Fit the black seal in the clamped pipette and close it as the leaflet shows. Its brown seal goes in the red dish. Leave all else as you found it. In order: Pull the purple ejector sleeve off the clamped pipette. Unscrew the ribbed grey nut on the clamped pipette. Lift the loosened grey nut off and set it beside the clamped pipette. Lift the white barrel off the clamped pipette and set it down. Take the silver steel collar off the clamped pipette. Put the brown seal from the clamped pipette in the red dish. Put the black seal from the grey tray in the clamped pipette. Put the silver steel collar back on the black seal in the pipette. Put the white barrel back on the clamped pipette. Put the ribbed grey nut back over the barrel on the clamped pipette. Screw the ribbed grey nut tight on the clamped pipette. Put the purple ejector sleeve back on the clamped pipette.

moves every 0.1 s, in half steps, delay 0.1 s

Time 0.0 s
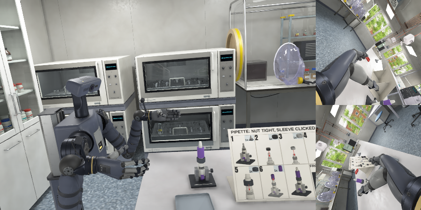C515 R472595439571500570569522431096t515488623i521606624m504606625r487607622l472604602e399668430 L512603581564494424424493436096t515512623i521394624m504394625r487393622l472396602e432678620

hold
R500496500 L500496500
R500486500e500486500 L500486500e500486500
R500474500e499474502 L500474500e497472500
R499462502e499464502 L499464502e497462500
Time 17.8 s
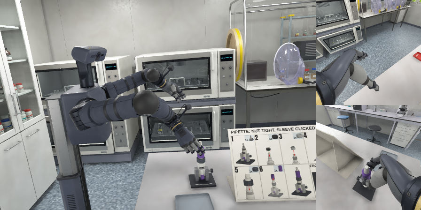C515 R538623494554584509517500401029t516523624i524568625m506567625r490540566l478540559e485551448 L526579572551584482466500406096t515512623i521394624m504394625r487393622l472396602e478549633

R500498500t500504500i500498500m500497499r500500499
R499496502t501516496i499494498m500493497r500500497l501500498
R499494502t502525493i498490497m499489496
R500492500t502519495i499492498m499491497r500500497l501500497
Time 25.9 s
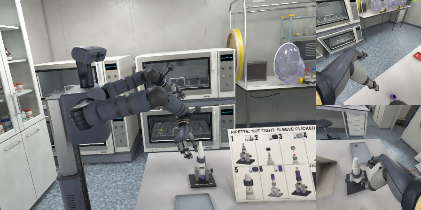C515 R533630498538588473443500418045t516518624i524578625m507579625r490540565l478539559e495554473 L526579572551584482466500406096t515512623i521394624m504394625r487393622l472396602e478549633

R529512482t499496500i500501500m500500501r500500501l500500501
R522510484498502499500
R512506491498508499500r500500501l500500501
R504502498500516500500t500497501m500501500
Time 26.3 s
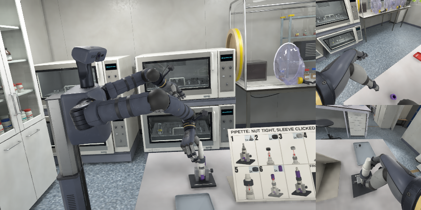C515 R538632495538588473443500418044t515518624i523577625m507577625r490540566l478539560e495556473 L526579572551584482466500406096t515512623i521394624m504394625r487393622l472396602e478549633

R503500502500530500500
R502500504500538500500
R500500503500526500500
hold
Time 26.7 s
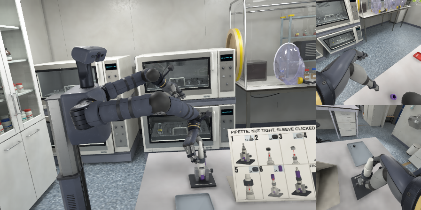C515 R539633494532588466427500431048t515515625i524578625m507578625r490540566l479539560e496559476 L526579572551584482466500406096t515512623i521394624m504394625r487393622l472396602e478549633

hold
hold
hold
Rt500505500i500496500m500495500
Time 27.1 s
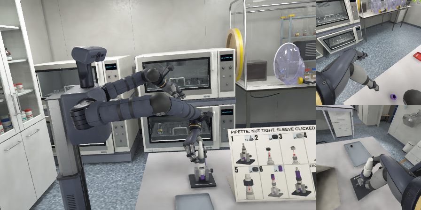C515 R539633495531588464425500434048t515515625i524578625m507578625r490540566l479539560e496560477 L526579572551584482466500406096t515512623i521394624m504394625r487393622l472396602e478549633

Rt500506500i500495500
Rt500506500m500495500
Rt500505500i500496500m500495500
Rt500501500i500496500
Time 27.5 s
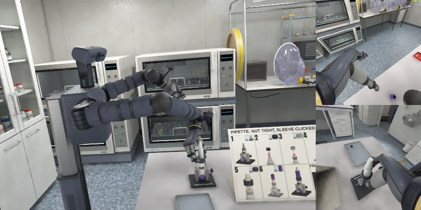C515 R539633495531588464425500434038t515520625i524574625m507573625r490540566l479539560e496560477 L527579572551584482466500406096t515512623i521394624m504394625r487393622l472396602e478549633

Rt501506499i500498500m500497499
Rt502521495i499493499m499491497r500500497l500500498
Rt503532489i499487496m499486494l501500497
R500500500500498500500t503530490i499488497r500500497
R497500498500482500500t503527491i499488497m500486495r500500497l501501497
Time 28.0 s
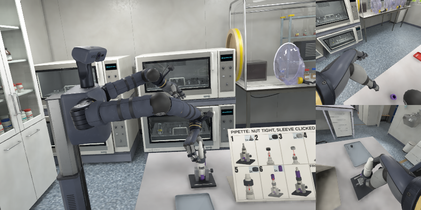C515 R539633495531588465425500434032t515523624i524570625m506571625r490540564l479539558e496560477 L527579572551584482466500406096t515512623i521394624m504394625r487393622l472396602e478549633

R495500496500462500500t502524493i498489498m500487496r500500497
R496500495500438500500t501523494i498490498m500488497r500500497l500500498
R498500493500420500500t498520495i499492499m500490498r500500497l500500498
R496500492501412498500t495517496i500494499m500493499l500500498
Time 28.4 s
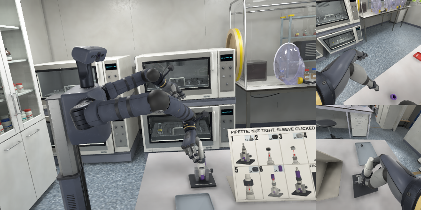C515 R539633494543588481460499408031t521523625i523569625m505569624r490540560l479540554e494554469 L527579572551584482466500406096t515512623i521394624m504394625r487393622l472396602e478549633

R498498493503410500500t492513496i500496499m501495499r500501497l500501498e471472423
R496498495502410501500t490509497i500501500m501496499l500501498e463502399
R494498495500412500500t491505498i500503500m501497499e454528385
R494498488500412500500t494504499r499502500e439524381
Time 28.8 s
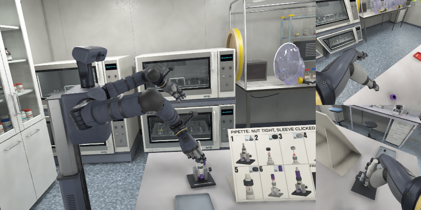C515 R540633495546589509519500402028t518524624i523567625m506568625r490541557l478541552e489551455 L527579572551584482466500406096t515512623i521394624m504394625r487393622l472396602e478549633

R499498484500412500500t499507499i500501500e427528384
R501500486500412500500t499510499i500498500m500498500e418532390
R501500486501412498500t498512498m499497500r500501499l500501500e409542396
R504500485500412500500t494499500i500501501m500503501r500498505l500499505e418534420
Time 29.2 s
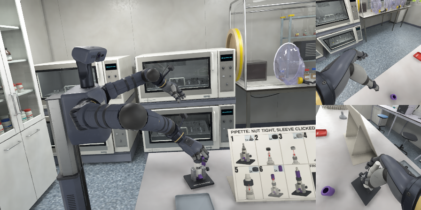C515 R539633495527589538581501442023t521529624i524567625m506566624r490543557l478541552e470560426 L527579572551584482466500406096t515512623i521394624m504394625r487393622l472396602e478549633

R505502486500414500500t492495500m500504501e439508448
R506502489501434498500t489492501e465492473
R508498489501458498500t489497500r500500502e486484492
R507502490502468501500t490500499r500500502l501500502e499476504
